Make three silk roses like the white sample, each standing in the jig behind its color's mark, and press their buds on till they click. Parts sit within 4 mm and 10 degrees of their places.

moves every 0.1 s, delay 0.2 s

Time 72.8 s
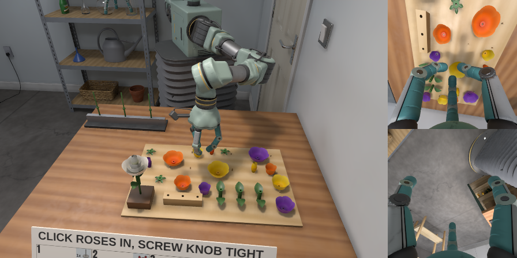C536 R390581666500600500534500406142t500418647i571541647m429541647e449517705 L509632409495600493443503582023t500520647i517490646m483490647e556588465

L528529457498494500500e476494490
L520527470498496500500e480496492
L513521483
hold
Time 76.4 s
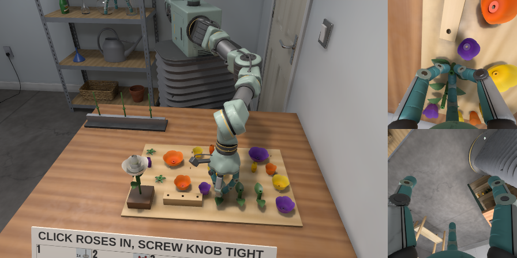C536 R390581666500600500534500406142t500418647i571541647m429541647e449517705 L522655389495599491436504577008t500511647i511493647m490494648e547588461

Lt500491495i489506493m512507492
L500493501m511507493
L500483501
L495469505
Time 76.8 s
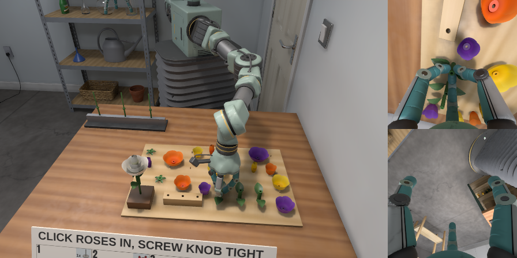C536 R390581666500600500534500406142t500418647i571541647m429541647e449517705 L522655389495599491436504577006t500510646i510494646m491495646e547588461

L488457512500499500500
L478450522500498500500
L469450530
L461455537501497500500e504499502
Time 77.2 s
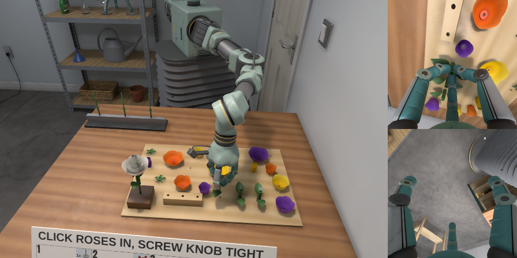C536 R390581666500600500534500406142t500418647i571541647m429541647e449517705 L520646391495599491436504577006t500510646i510494646m491495646e548587462

L456461541e499501500
L453467544502497500500
L451470545501497499500
L451474546501497499500
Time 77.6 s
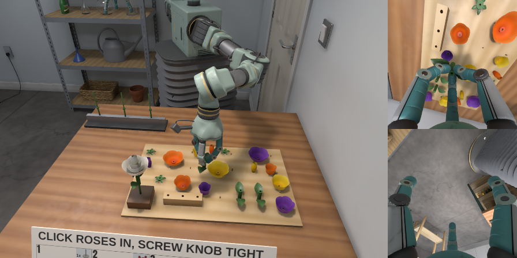C536 R390581666500600500534500406142t500418647i571541647m429541647e449517705 L507633402495599491434504575006t500510646i510494646m491495646e551587463

L450476547501497500500
L450478548502497500500
L449479548502496500500
L449481548502496500500
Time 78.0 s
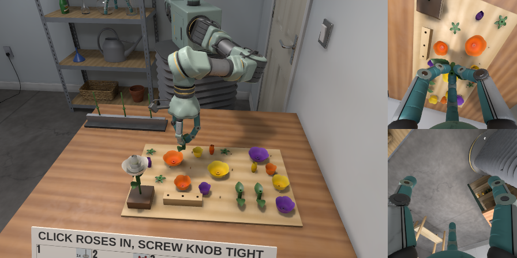C536 R390581666500600500534500406142t500418647i571541647m429541647e449517705 L493625414497600491431504573006t500510646i510494646m491495646e548585462

L449482547501496500500
L449483548502497500500
L448484548501497500500
L448485549502496500500
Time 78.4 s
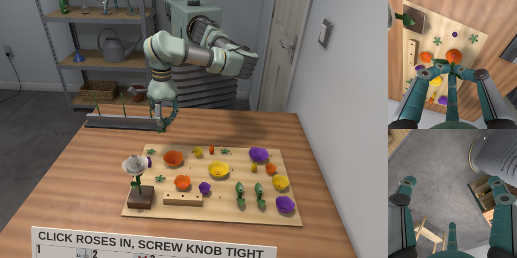C536 R390581666500600500534500406142t500418647i571541647m429541647e449517705 L474619431497600493428503569006t500510646i510494646m491495646e541581459

L448486548501496500500e454479495
L448487548502496500500e453479497
L448488548501497500500e448480499
L448488549501496500500
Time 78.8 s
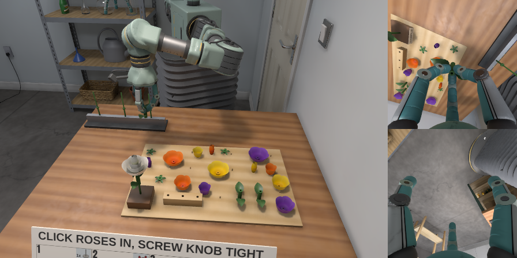C536 R390582666500600500534500406142t500418647i571541647m429541647e449517705 L457615446498600494425503566006t500510646i510494646m491495646e528576456

L448490549501497500500
L448491549501496500500
L448492548501497500500
L448492548501497500500
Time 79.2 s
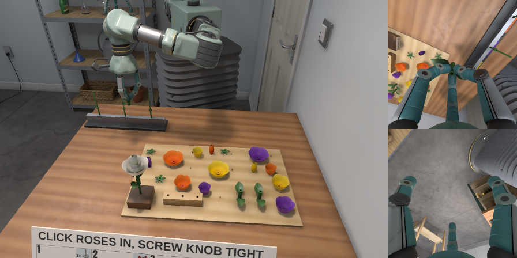C536 R390581666500600500534500406142t500418647i571541647m429541647e449517705 L440611462499600495423502563006t500510646i510494646m491495646e511570456

L448493548501497500500
L448494548501497500500
L448496549501497500500
L449498548
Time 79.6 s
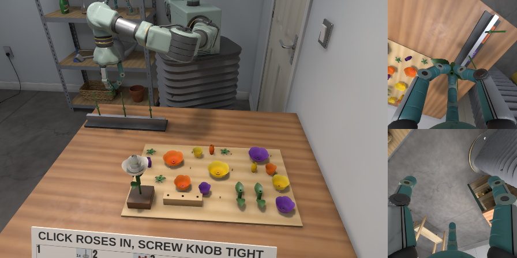C536 R390582666500600500534500406142t500418647i571541647m429541647e449517705 L423609477500600496420502561006t500510646i510494646m491495646e492566460

L450501546501498501500
L457504540
L467507531
L480508520500499501500
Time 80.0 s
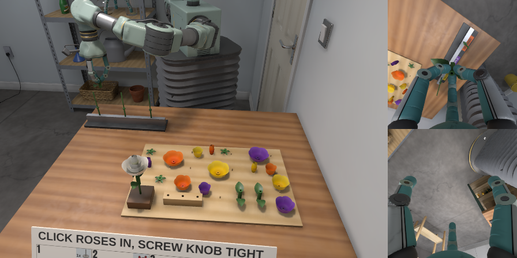C536 R390582666500600500534500406142t500418647i571541647m429541647e449517705 L406609492500600497419502558006t500510646i510494646m491495646e473565468

hold
hold
hold
hold
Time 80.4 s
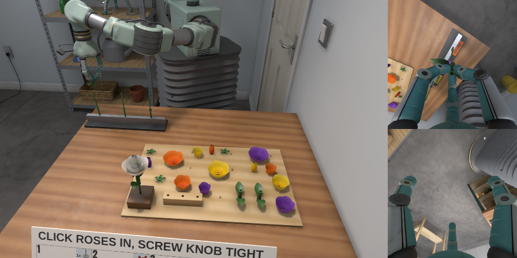C536 R390582666500600499534499406142t500418647i571541647m429541647e450517705 L399612499499600497418501558006t500510646i510494646m491495646e463566473

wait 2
Lm509507494
L502499499
L503499498
hold
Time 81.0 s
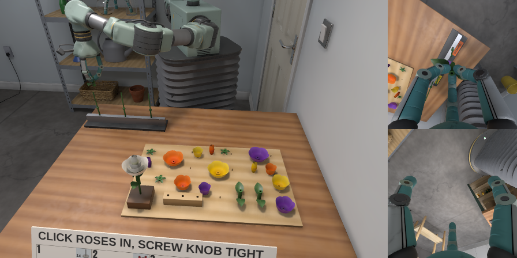C536 R390582666500600499534499406142t500418647i571541647m429541647e450517705 L399612498499600497418501558006t500510646i510494646m491495646e463566473

hold
hold
L501499500
hold
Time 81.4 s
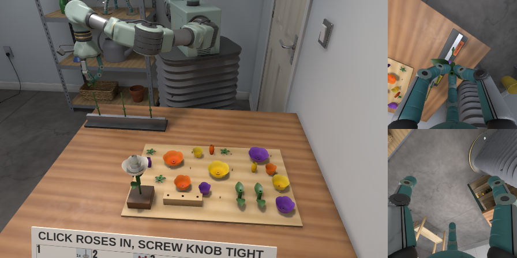C536 R390582666500600499534499406142t500418647i571541647m429541647e450517705 L399612498499600497418501558006t500510646i510494646m491495646e464566473

hold
L497503498498500500500
L493507496497500500500
L492511495496500500500
L495512497
L499512499
L501511500e496513500
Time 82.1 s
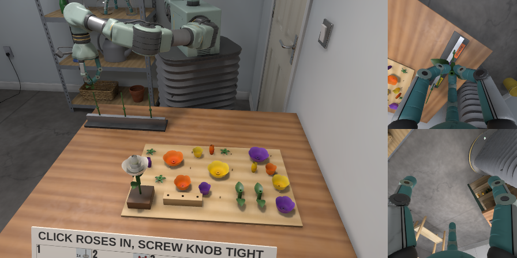C536 R390582666500600499534499406142t500418647i571541647m429541647e450517705 L397614497499600494418503557006t500510646i510494646m491495646e462567474

L502512500e498513499
L502515500
L502521501
L502527501
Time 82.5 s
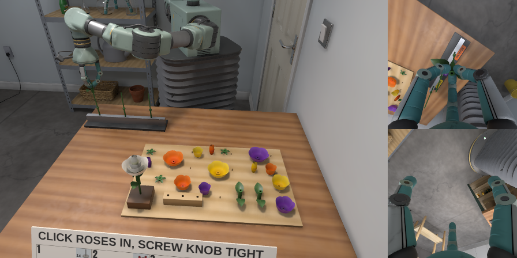C536 R390582666500600499534499406142t500418647i571541647m429541647e450517705 L397618497499600493418503557006t500510646i510494646m491495646e461570474

L503530502
L503532502
L503529502
L503526501
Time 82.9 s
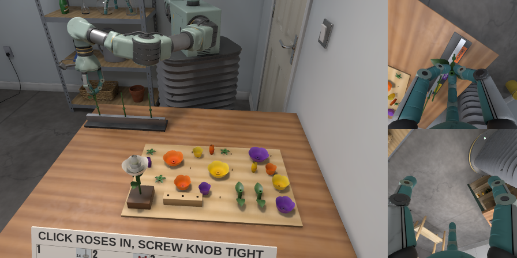C536 R390582666500600499534499406142t500418647i571541647m429541647e450517705 L397627497499600493418504557006t500510646i510494646m491495646e462575473

L502517501
hold
hold
L501499500
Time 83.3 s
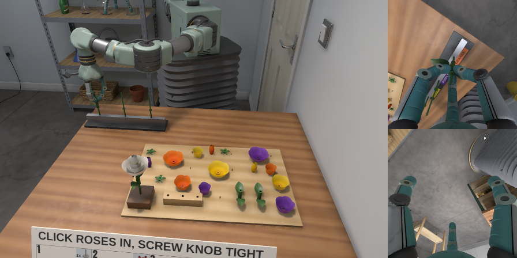C536 R390582666500600499534499406142t500418647i571541647m429541647e450517705 L397635498499600493418503557006t500510646i510494646m491495646e462580472

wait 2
Lt500495498i494502497m505504497
Lt500499500i499500500m501500500
Lt500501500i501499500m499499500
Lt500503500i503499500m498499500
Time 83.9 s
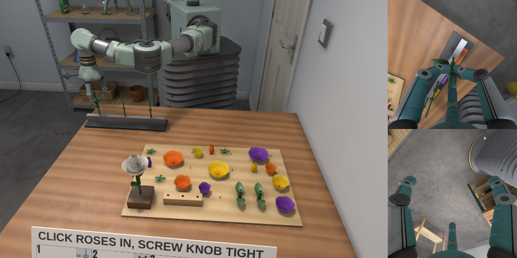C536 R390582666500600499534499406142t500418647i571541647m429541647e450517705 L397636498499600493418503557006t500511647i510494646m491495647e462581472

Lt500504499i503499499m497499499
Lt500507500i506497500m493496500
Lt500506500i505497500
hold
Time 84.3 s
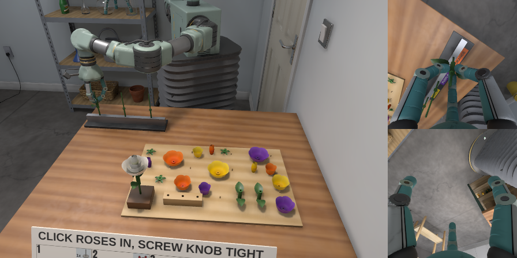C536 R390582666500600499534499406142t500418647i571541647m429541647e450517705 L397636498499600493418503557012t500514646i513493646m488493646e462581472

Lt500502500m498499500
hold
L502494500
L502485500
L504471498
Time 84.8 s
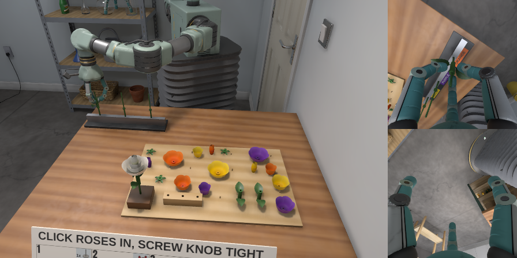C536 R390582666500600499534499406142t500418647i571541647m429541647e450517705 L397636498499600493418503557024t500520647i517490646m483490647e462581472

L510457493
L521451484500501500500
L535454473
L546464464
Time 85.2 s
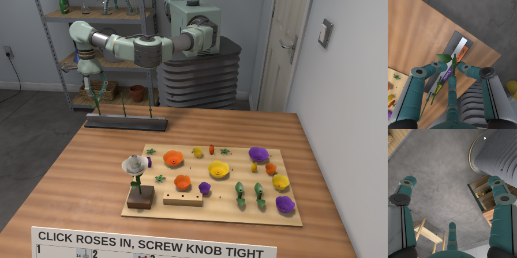C536 R390582666500600499534499406142t500418647i571541647m429541647e450517705 L399627497499600493418503557024t500520647i517490646m483490647e463577472

L554475458500501499500
L557484456500502499500e556497475
L558490455
L558494455500502499500
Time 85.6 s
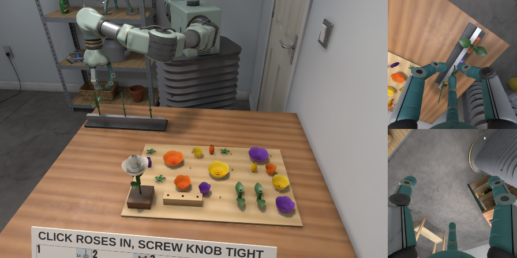C536 R390582666500600499534499406142t500418647i571541647m429541647e450517705 L413615486499600493419503558024t500520647i517490646m483490647e476569465

L558496455500502499500
L559499455500502499500
L559501455500502499500
L558503455500502499500
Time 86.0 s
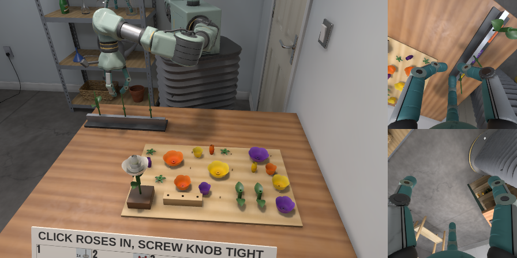C536 R390582666500600499534499406142t500418647i571541647m429541647e449517705 L431614471499600493420504560024t500520647i517490646m483490647e496569458

L558504455500502499500
L557505455500503499500
L558506455
L558508456500503499500
